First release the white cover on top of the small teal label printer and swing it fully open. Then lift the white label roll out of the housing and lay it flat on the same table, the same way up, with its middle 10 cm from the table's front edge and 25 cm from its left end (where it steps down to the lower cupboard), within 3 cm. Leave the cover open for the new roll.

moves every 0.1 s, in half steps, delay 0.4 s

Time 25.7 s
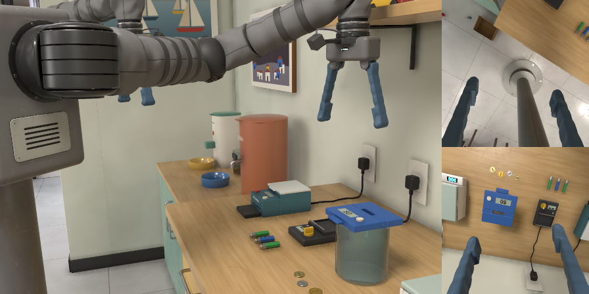C512 R568535469500600500440500580124e495499498 L447526532500600500560500420124e373473570

hold
Re503510497
Re507522494
Re512532490
Re514536490
R497504505499494496500
R492512517493486491500
R483522536487472485500e448552521
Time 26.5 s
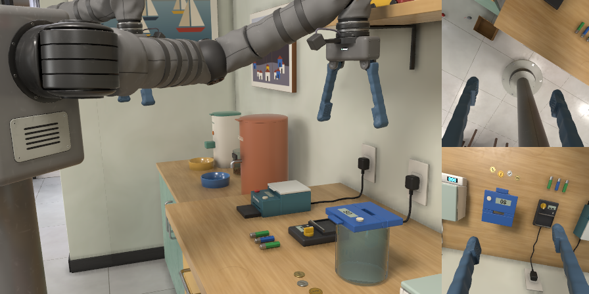C512 R568535469500600500440500580124e496502498 L447526532500600500560500420124e373473570

R477534557481456476500e419576529
R472542570477442469500
R467550580472434468500
R466552585470430469500
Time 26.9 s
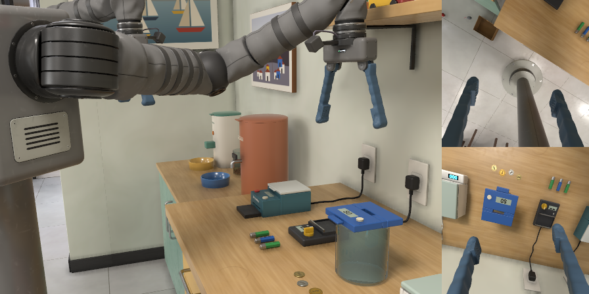C512 R567536472504600497435505576124e494509498 L447526532500600500560500420124e373473570

R465552589470428473500e410628478
R465552589471428477500e428626460
R465552589469428480500e447622446
R465554589468428482500e466620431
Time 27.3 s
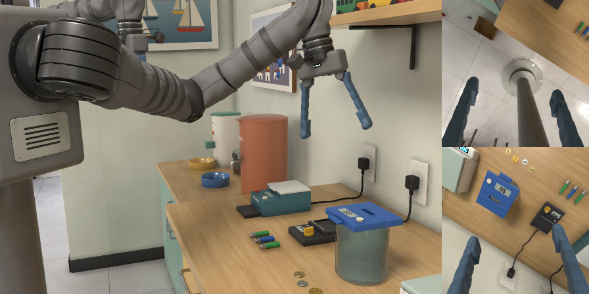C512 R562543484525596487416528547124e477528501 L447526532500600500560500420124e373473569

R465554591468426482500e474606429
R464556591468424484500e475592432
R463554589467424485500
R463554589467424485500
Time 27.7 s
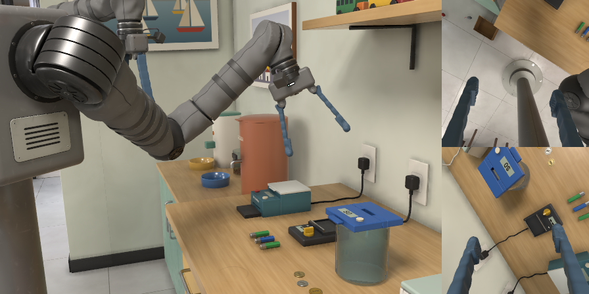C512 R556552499543589484410544504124e467548493 L447526532500600500560500420124e373473569

R463552589467424485500e498560434
R461552590465424487500e516556431
R461552588463424488500e520546438
R459552589461424488500e514536448
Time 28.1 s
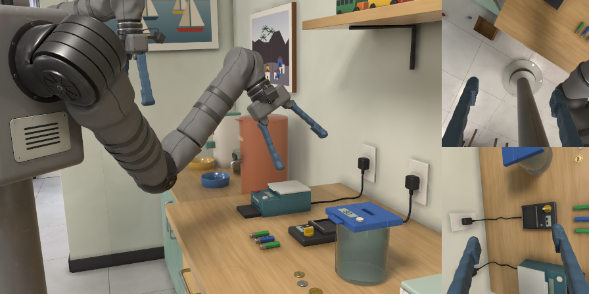C512 R550561514557581489423548457124e462562483 L447526532500600500560500420124e373473570

R459552589461424488500
R456550587459422489500
R456552587457422489500
R457548583457426489500
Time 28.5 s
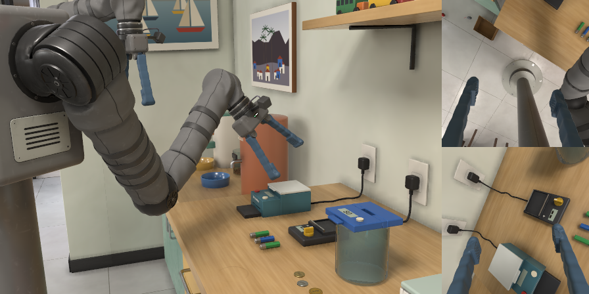C512 R543569529566575499454539421124e464570473 L447526532500600500560500420124e373473570

R460546578460432491500
R467538566467442493500
R475528551476456494500
R486516531484472496500
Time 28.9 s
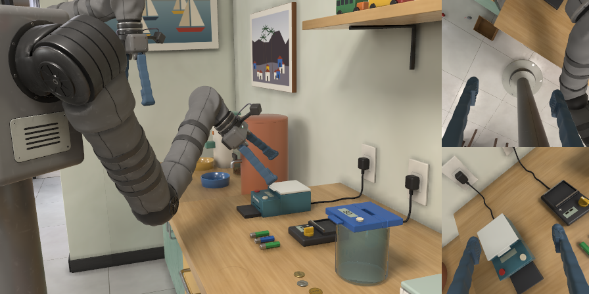C512 R535578543569572510495519402124e464573469 L447526532500600500560500420124e373473570

R494508516491484498500
hold
hold
hold
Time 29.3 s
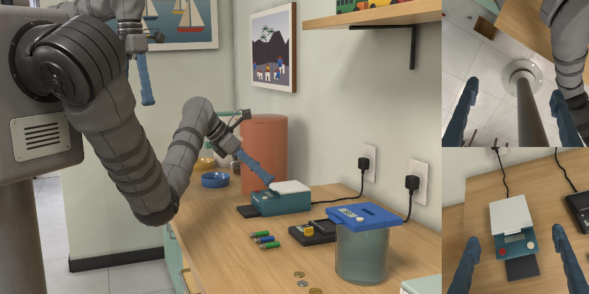C512 R530583553567572517523501403124e465573469 L447526532500600500560500420124e373473570

R511508501
R522518504
R536530509
R544538510e530496496
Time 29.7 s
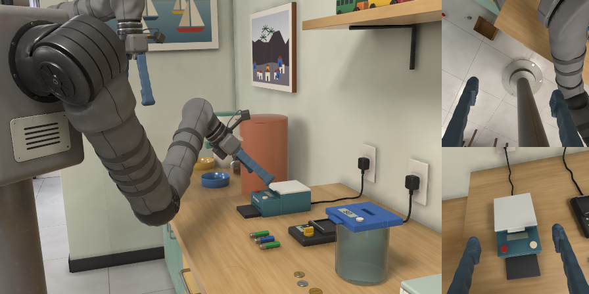C512 R530584553567572518527500404124e465573469 L447526532500600500560500420124e373473570

R548540509
R546536508
R535530507
R524522506
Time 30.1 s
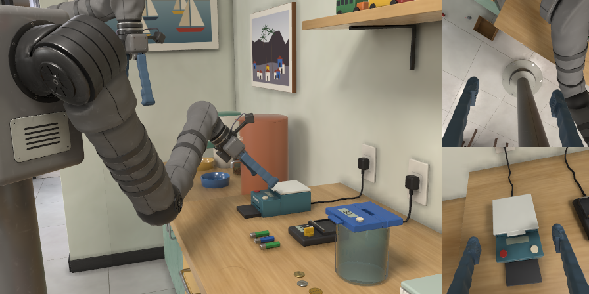C512 R535588555567572518526500404124e468572469 L447526532500600500560500420124e373473570

R514512504
R507504502
hold
R500500500500500500473
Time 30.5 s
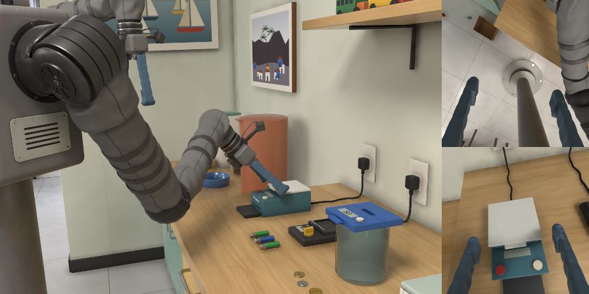C512 R541593556567572518526500404124e471571469 L447526532500600500560500420124e373473570

hold
hold
R500500500
hold
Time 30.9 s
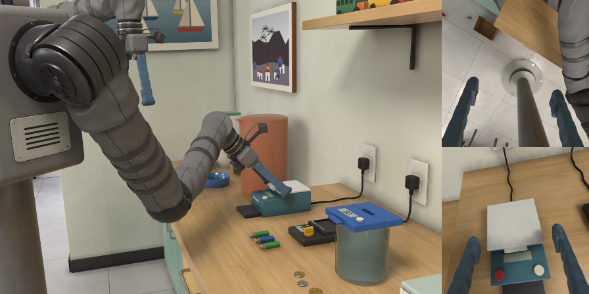C512 R542594556567572518526500404124e472571469 L447526532500600500560500420124e373473570

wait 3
R502492499
R502480499
R504462501
R509448504
R516440506
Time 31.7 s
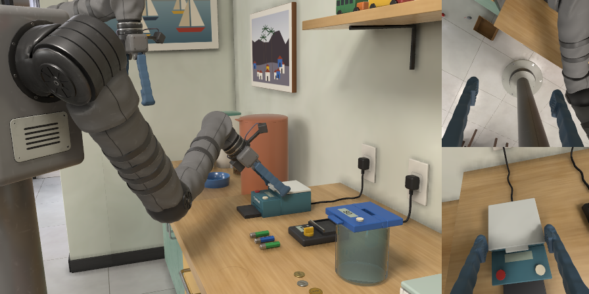C512 R542594556567572518526500404099e472571469 L447526532500600500560500420124e373473570

R523440506500500500497
R532442510
R538446510e533470520
R545452512e537468521
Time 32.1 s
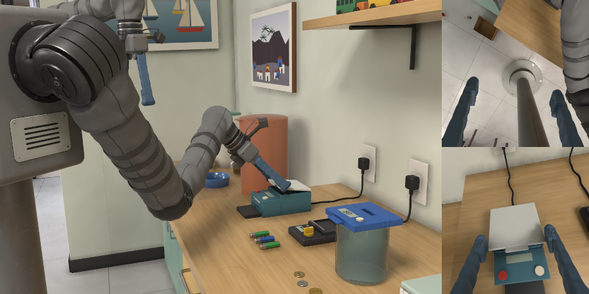C512 R543588556567572518526500404100e473569471 L447526532500600500560500420124e373473570

R549458513502500499500
R554464514
R556470515
R559478517
